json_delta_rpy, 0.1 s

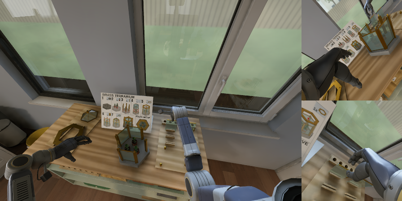R 634 -214 175, 11 -3 -99, 96 -25 11, 25, tips 15 27 124, 24 66 125, 7 66 126, -10 40 66, -21 39 59. L 446 354 174, 26 -22 -94, -72 60 -34, 96, tips 15 12 123, 21 -106 124, 4 -106 125, -13 -107 122, -28 -104 102. Base. Camera 118 -7 802, 75 -7 -65, -9 -100 0

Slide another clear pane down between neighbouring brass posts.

{"right": {"position": {"x": 0.0, "y": -0.5, "z": -1.8}}}
